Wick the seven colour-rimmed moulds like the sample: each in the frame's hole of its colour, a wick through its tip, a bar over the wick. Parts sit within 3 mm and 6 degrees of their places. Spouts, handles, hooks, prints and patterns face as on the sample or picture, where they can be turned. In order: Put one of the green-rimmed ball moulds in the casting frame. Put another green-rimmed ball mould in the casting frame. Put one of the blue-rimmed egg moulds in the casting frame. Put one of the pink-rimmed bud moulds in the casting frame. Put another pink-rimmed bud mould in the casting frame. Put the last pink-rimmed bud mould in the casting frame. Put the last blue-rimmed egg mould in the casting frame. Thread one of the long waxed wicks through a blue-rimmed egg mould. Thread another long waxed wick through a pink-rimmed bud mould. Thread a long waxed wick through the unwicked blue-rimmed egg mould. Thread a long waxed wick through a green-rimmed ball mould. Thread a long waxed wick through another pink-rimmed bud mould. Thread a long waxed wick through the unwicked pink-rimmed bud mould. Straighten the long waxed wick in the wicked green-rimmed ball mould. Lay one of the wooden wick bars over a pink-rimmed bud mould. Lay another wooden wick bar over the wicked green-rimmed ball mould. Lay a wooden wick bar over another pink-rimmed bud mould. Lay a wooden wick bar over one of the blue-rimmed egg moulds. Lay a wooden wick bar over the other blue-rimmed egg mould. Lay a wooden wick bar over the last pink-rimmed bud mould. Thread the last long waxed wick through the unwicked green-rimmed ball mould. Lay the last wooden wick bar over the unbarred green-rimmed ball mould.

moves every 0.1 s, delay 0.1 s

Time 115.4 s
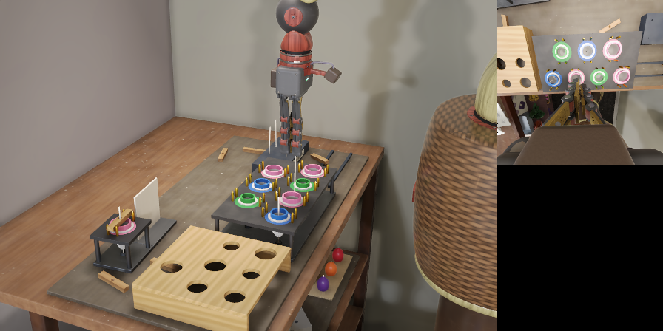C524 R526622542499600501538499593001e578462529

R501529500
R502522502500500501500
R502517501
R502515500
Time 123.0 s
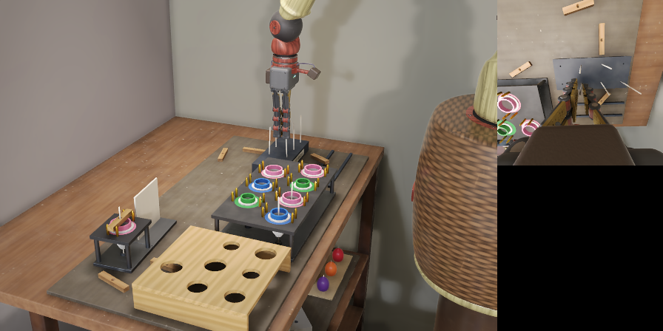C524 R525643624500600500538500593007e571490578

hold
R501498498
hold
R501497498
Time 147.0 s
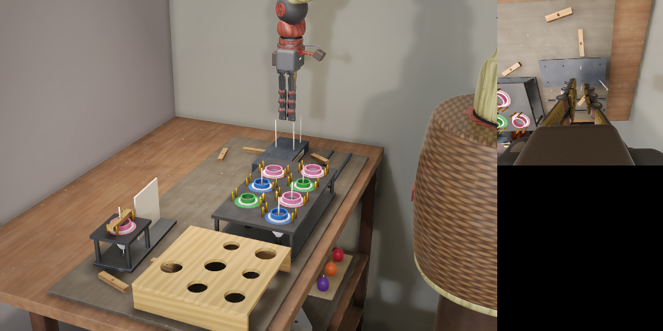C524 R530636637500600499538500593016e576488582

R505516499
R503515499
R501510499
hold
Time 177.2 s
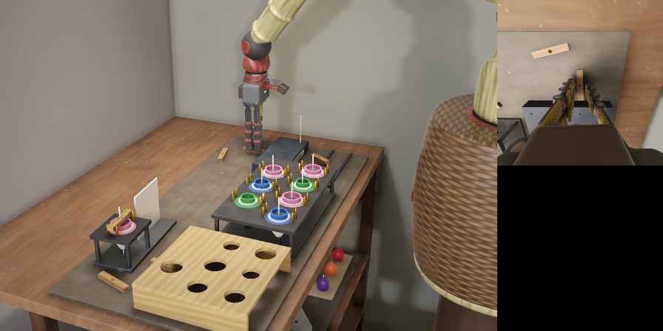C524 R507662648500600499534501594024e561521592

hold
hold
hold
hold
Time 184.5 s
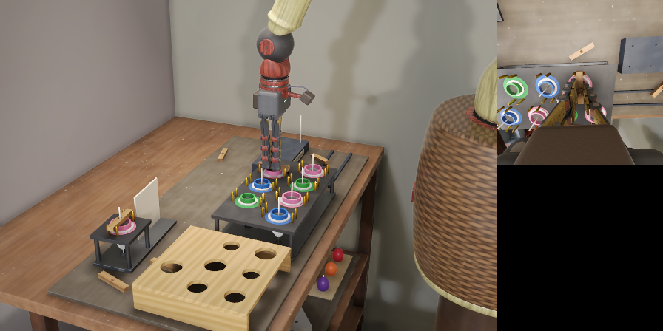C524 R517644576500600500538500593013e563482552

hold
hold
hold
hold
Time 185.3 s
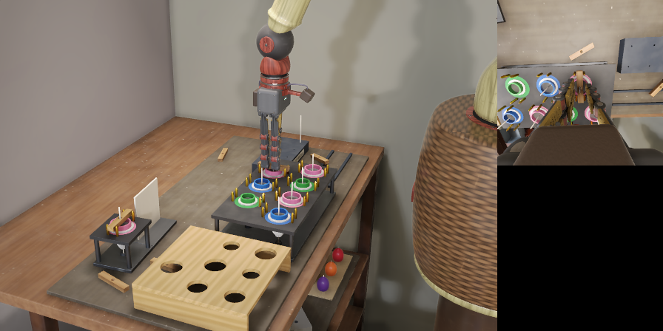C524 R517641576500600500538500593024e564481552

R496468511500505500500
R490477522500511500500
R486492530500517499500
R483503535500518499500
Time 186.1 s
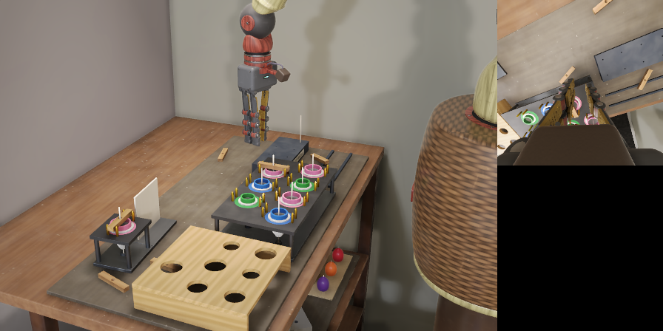C524 R507635595500600499569500572024e564482559

R485511531501520500500
R484513533501520500500
R483513535500520501500
R484512534500520501500
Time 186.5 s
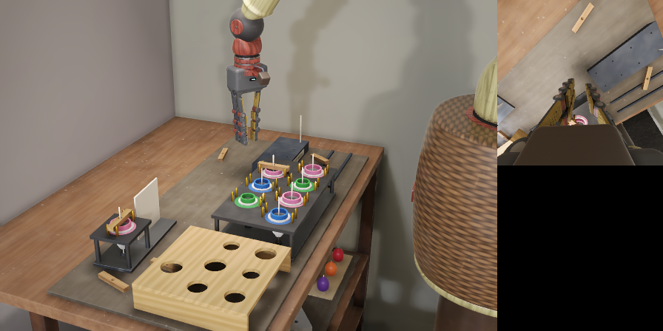C524 R501640608501600499587500550024e559491566

R484511534501520500500
R484511533501520500500
R484512533501520501500
R484512533501520501500
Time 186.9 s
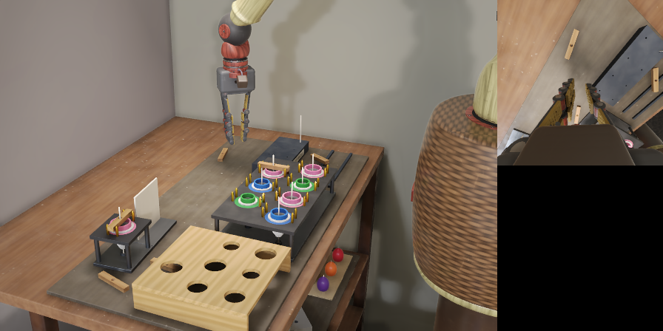C524 R494646622501600499597500523024e555502574

R484511531501520500500
R486510528501519500500
R489510524501518501500
R491510520501514501500
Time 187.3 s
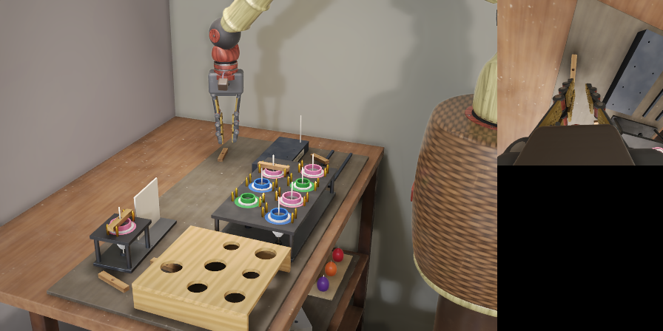C524 R487651635501600499600499496024e552515581

R492510515501509501500
R494511510
R497510505
R499505501
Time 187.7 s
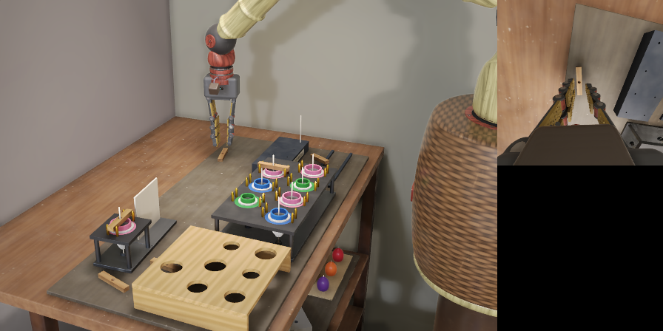C524 R484656641500600499599500484024e551525585

R501500499
hold
hold
R501498499500501500500
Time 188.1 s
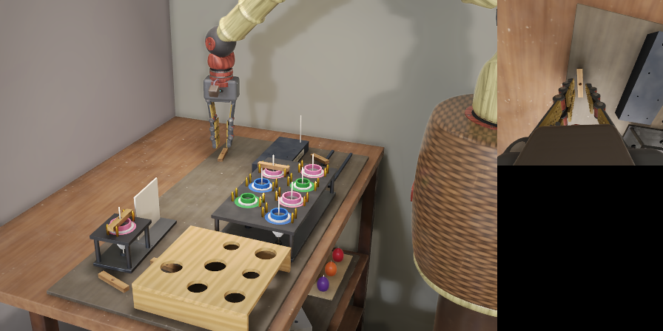C524 R484657642500600500599500485024e550527585

hold
hold
hold
R501498498
hold
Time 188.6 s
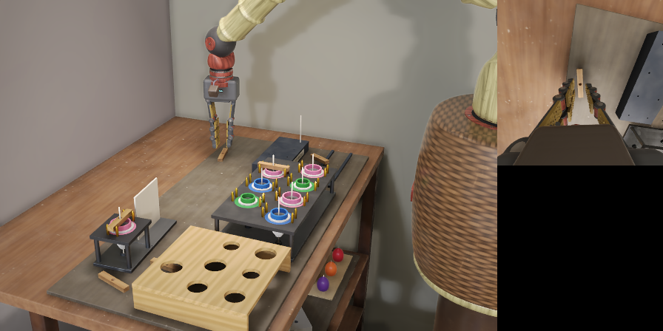C524 R484657642500600500599500484024e550527586

hold
hold
hold
R500497498
R500497497
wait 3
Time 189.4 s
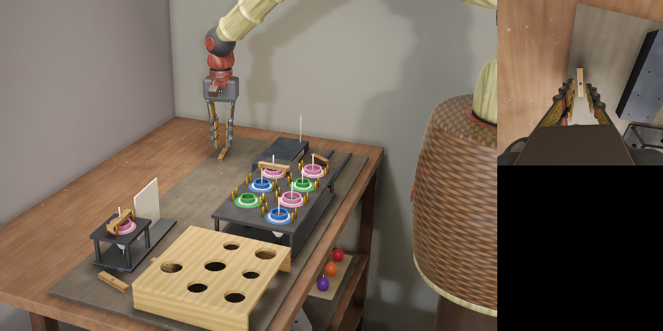C524 R483657641500600500599500484024e550527585

R502505498
R503513498
R503517498
R501515499
R501508499
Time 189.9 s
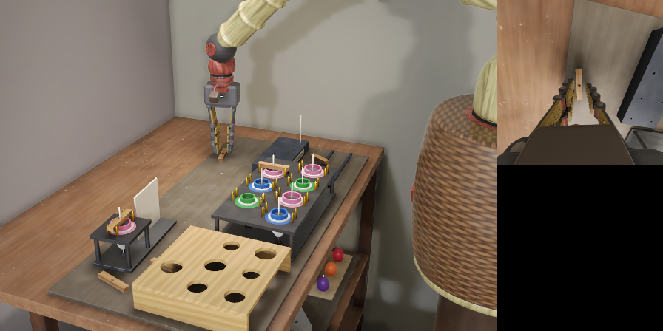C524 R484662641500600499599500484024e550530586

hold
hold
R501497498
R501498498500500500485
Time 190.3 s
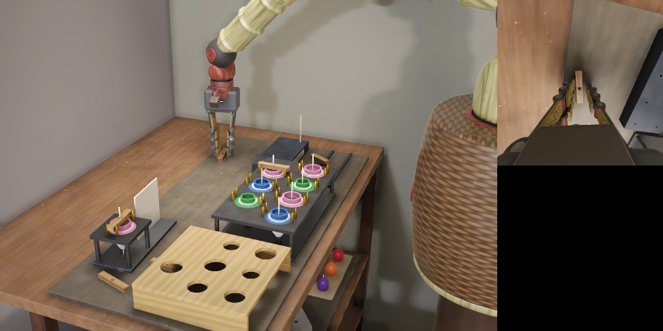C524 R484664641500600500599500484024e550532586

hold
hold
hold
hold
hold
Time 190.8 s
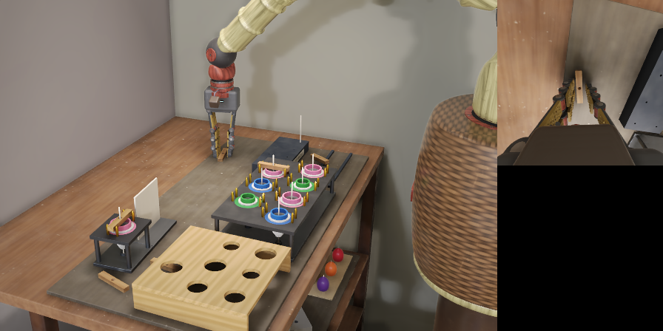C524 R484665641500600499599500484024e550532586

hold
hold
hold
hold
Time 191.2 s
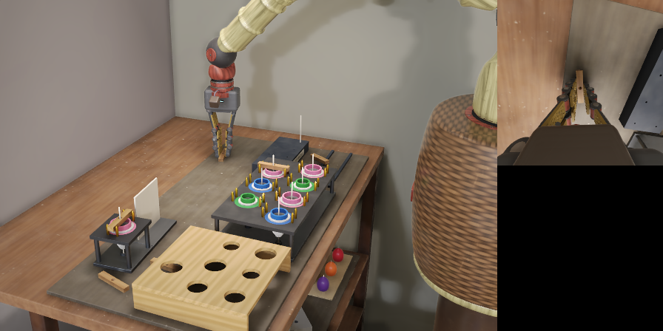C524 R484665641500600499599500484013e550532586

hold
R501498499500500500495
R501497498
R501491497
R502484495
R506477490501498500500
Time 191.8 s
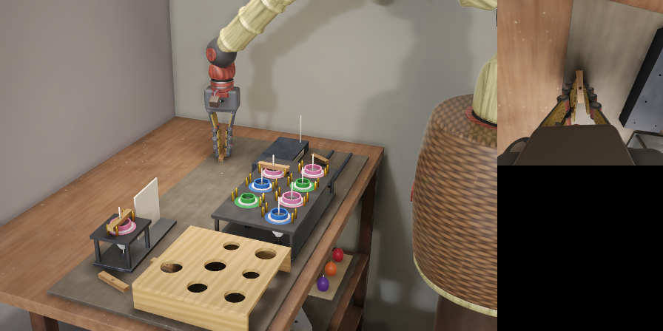C524 R484664641500600499599500484013e550531586

R510475484500495500500
R514476477500489500500
R517479471500484500500
R520480466500481499500
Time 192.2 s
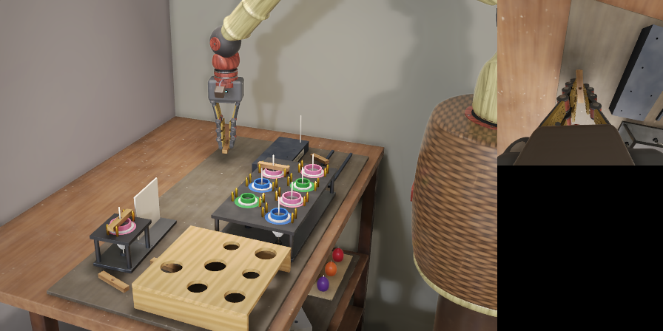C524 R488655636499600500600501491013e552519583

R522479463499480499500
R523478461499480499500
R523478461499480500500
R523478461500481500500
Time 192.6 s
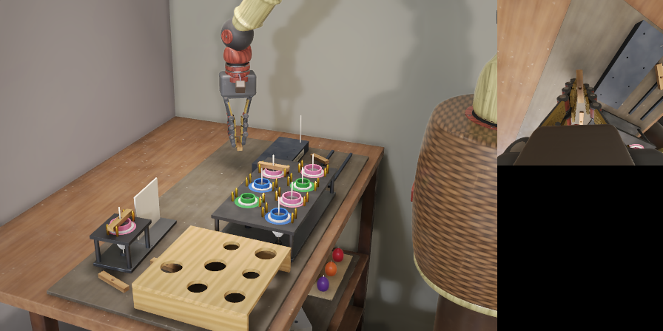C524 R496648621500600500598500519013e556503575

R523479463500481499500
R521481465499481499500
R520482466499481499500
R522481464499482499500
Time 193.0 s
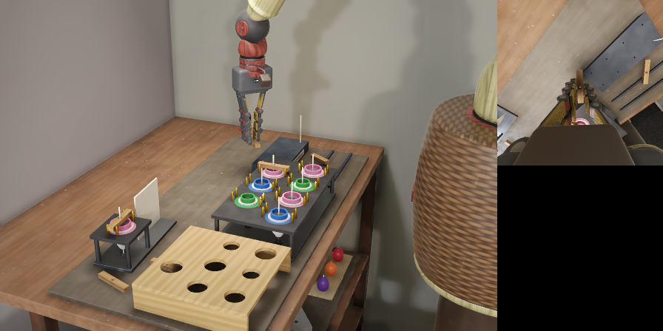C524 R505639607499600501589500545013e561489566

R525479460499482500500
R526480457499482500500
R526483458500481500500
R524486461500481499500
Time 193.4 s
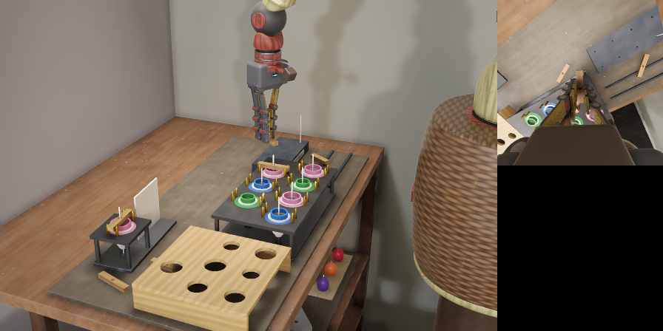C524 R515632591499600500575501566013e568478557

R522489463499481499500
R521490465499480499500
R520492467499481500500
R518494472499484500500
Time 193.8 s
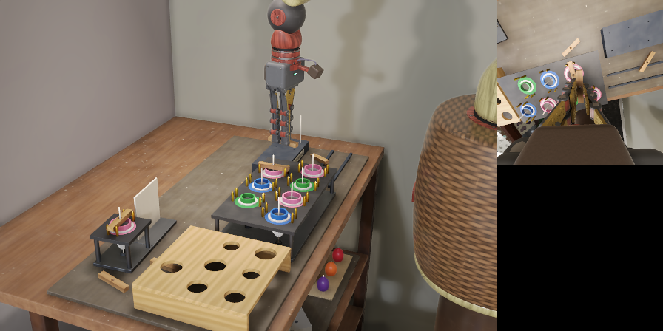C524 R524628576500600500554500584013e574470548

R514498479499488500500
R509503487500493500500
R506507492
R504506496
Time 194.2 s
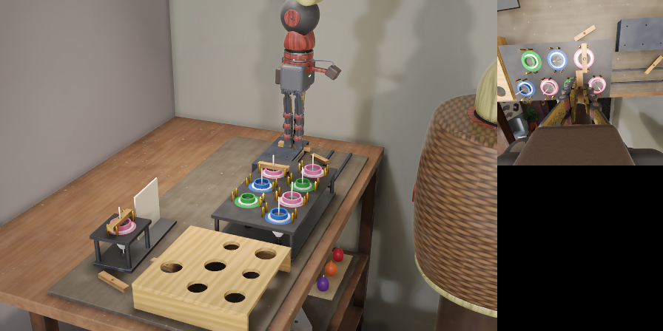C524 R530627567500600500538500593013e577467543

hold
R501498500499500500500
hold
hold
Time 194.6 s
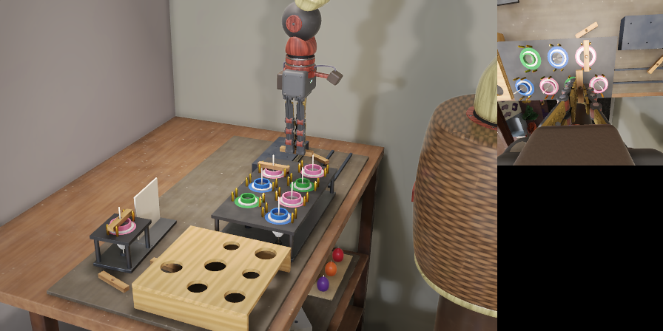C524 R530629565500600500538500593013e577467543

hold
hold
R502499501
R502500502
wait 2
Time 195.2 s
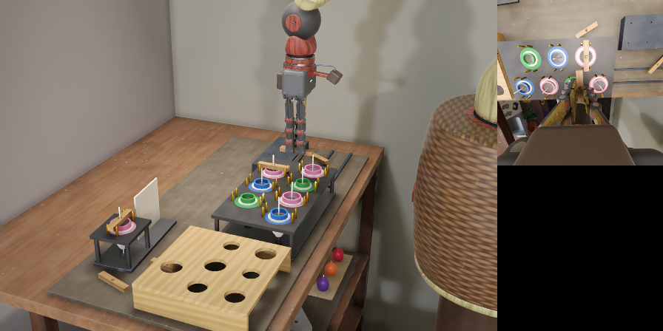C524 R530629566500600499538501593013e576468543

hold
hold
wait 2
R503500495
R505503489
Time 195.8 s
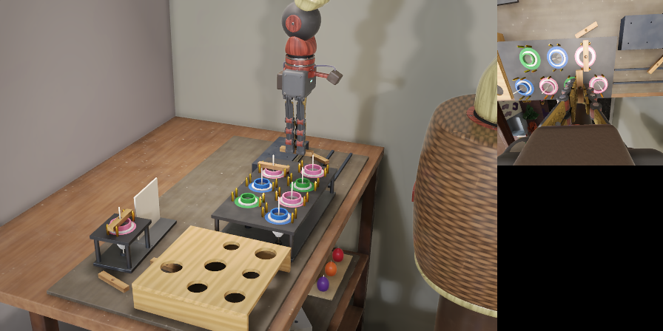C524 R530629566500600499538501593013e576468543

R507506483
R508507481
R507509486
R505512493
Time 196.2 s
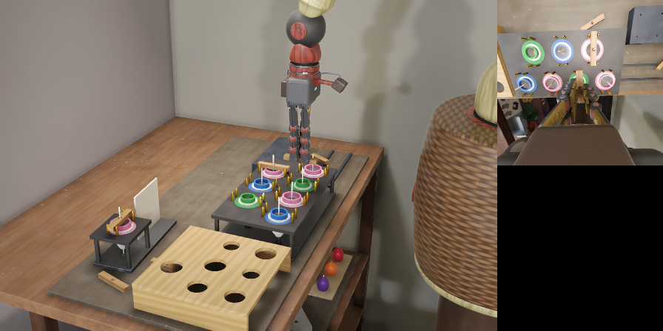C524 R533632559500600500538500593013e576468541

R502513498
R501514500
R502514501
R504515500
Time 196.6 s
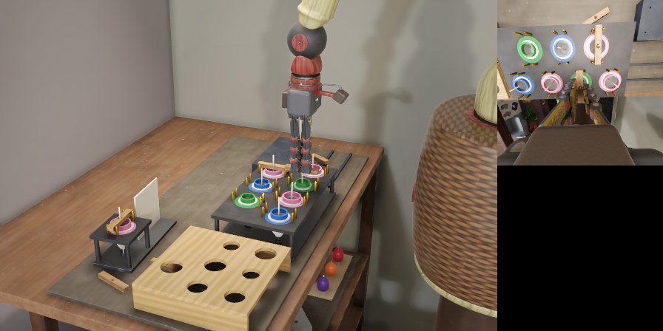C524 R533638558500600499538501593013e572472542

R503512500
R502510500
R501505500
hold
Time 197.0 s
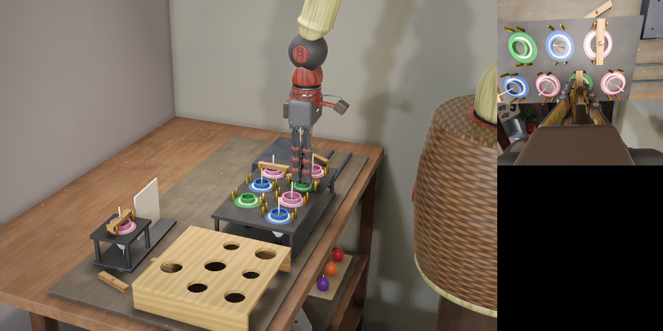C524 R534643558500600499538501593013e569476543

hold
R502500500500500500511
hold
hold
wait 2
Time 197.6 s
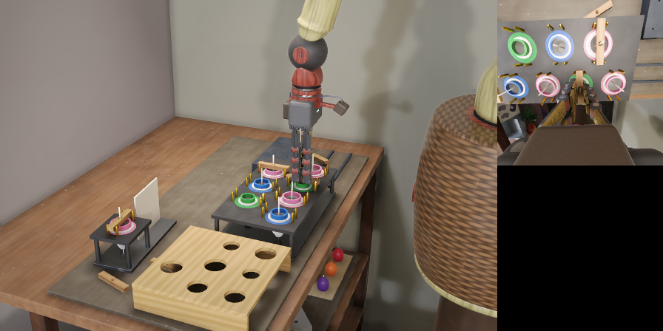C524 R534643558500600499538501593013e569476543

hold
hold
hold
R501494500
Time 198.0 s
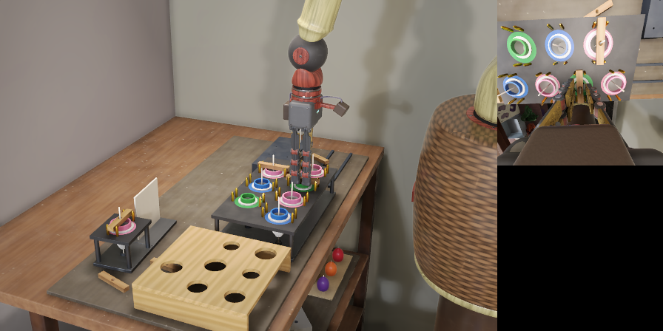C524 R534644558500600499538501593024e569476543

R501488501
R502477504
R503468510
R506468522500504499500
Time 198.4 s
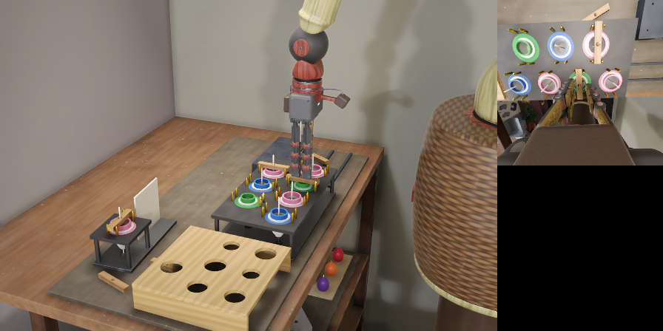C524 R534638559500600500537500593024e572473542

R510479537500511497500
R512492550500515496500
R512500556500516496500
R513505558500516496500
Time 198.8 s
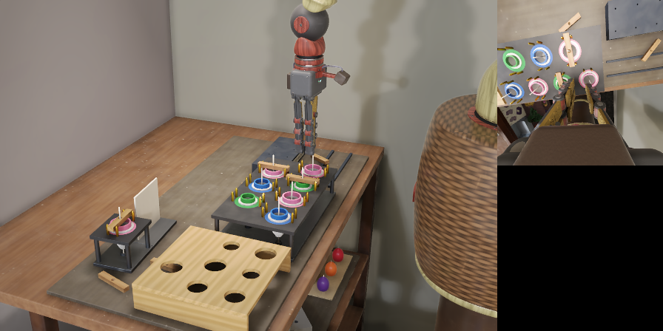C524 R537631574503600499551499586024e578469547

R514509557501516496500
R515514555501516496500
R514518553501516496500
R513521552501515496500
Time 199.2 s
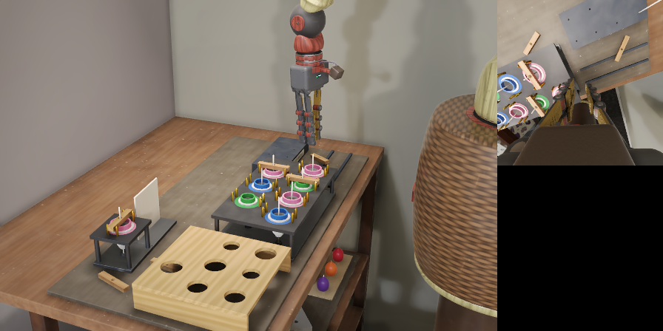C524 R542635597508600497569497573024e578475562

R512523552501515496500
R512524552501515496500
R513525551501515496500
R511523545501513497500
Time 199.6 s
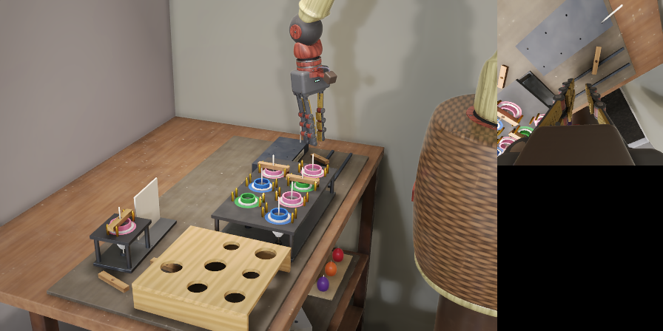C524 R547645619513599494582493557024e577487577

R509520536501511498500
R506517523502507498500
R504515512502504499500
R501511504
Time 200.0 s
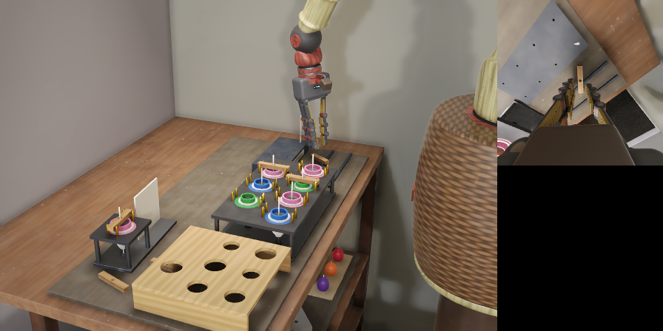C524 R550654633515599493589490545024e577498588

R501505500
hold
hold
hold
hold
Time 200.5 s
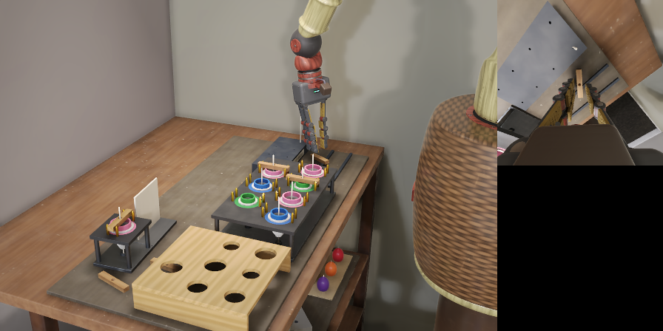C524 R550656633515599494589489544024e576501589

hold
R500498498
hold
R500498498
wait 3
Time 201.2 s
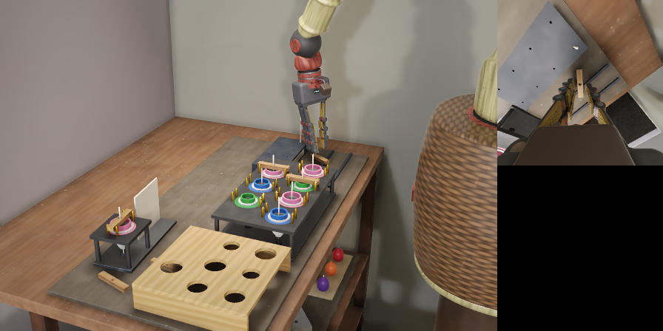C524 R549656633515599494589489544024e576501589

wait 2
R502505497500499500500
R504513496
R505517496500499500500
R504514498
R502508498
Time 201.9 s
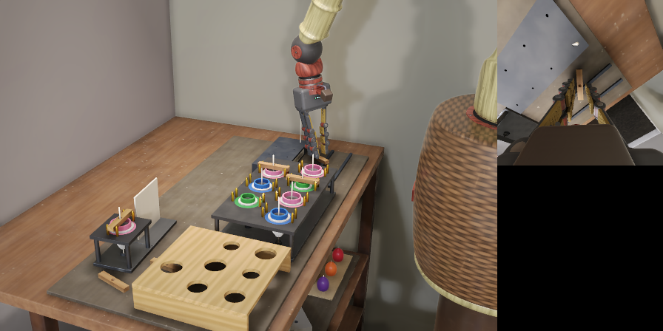C524 R551661632515599494588489545024e576504590

R502502498
hold
hold
R501498498500500500485
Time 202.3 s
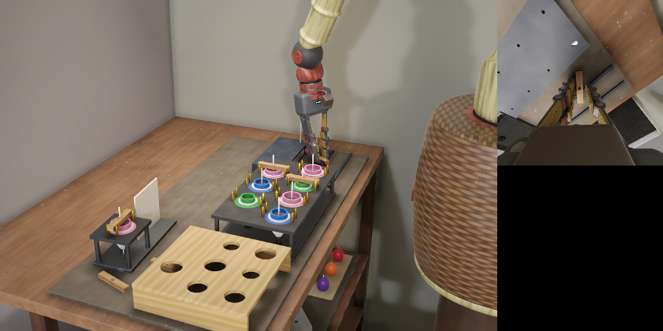C524 R551663632515599494588489546024e575506591

hold
R500499499
hold
hold
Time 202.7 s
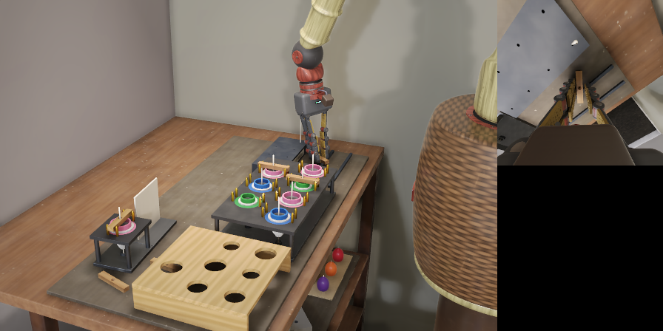C524 R551663632515599494588489546018e575506591

hold
hold
R501498499500500500494
R501497499
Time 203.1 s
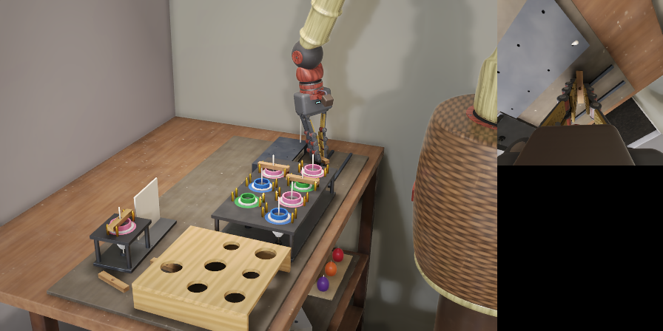C524 R551663632515599494588489546013e575506591

R500492498
R500485496
R498478490500499501500
R497474483500497501500
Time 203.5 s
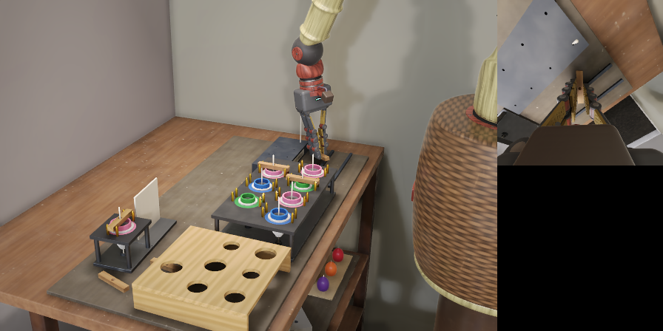C524 R551660632515599494588489546013e576504590

R494474477500491502500
R493476472500486503500
R491476466500483504500
R489473460500482504500
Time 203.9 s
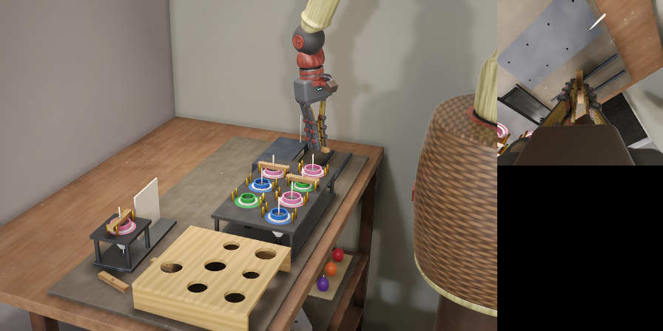C524 R548650622512599496581492558013e576493583

R489471457499482504500
R489471456499482504500
R488471457499482504500
R489471457499482504500
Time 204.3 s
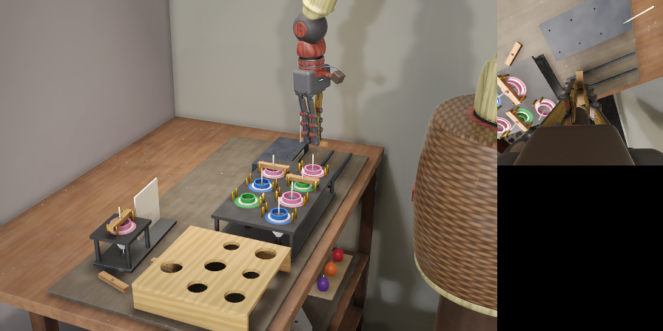C524 R544639605507600499564496577013e577481570

R489473460499483504500
R490476464499484504500
R492482471499486503500
R495489479499490503500
